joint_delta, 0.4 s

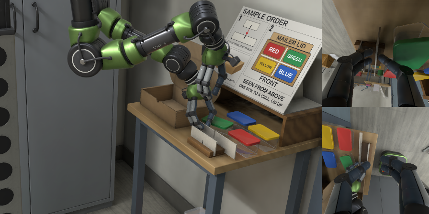R joints 42 0 120 33 -95 134, 415 -439 219, 0 0 -100, -96 -26 0, 22, tips 0 -20 145, 12 19 146, -12 19 146. L joints -50 35 37 -20 -31 -106, 490 -326 52, -10 -49 -86, 100 -4 -9, 12, tips 0 15 145, 12 -14 146, -12 -14 146. Torso joints 735. Base. Camera -434 -1483 706, 50 78 -38, 85 -52 7

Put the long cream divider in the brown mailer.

R500500500500500500501t500499500i500500500m500500500 L502505490500505499488t500492500i500506500m500506500 B500500500
